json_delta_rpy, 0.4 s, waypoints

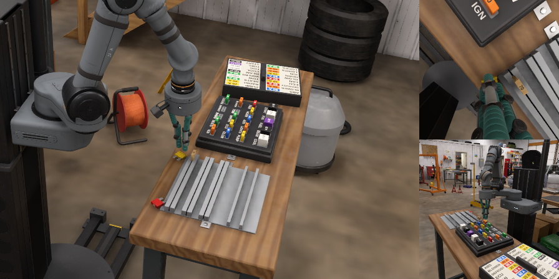R 410 22 36, 7 11 -99, 100 -5 7, 10. Base. Camera 499 -1274 927, -1 83 -55, 99 8 11

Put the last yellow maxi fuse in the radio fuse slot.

{"arm": {"position": {"x": 0.5, "y": 1.0, "z": -21.2}, "rotation": {"roll": -0.1, "pitch": 0.1, "yaw": -0.1}}, "base": {"forward": 0.0, "left": 0.1, "turn_left": 0.0}}
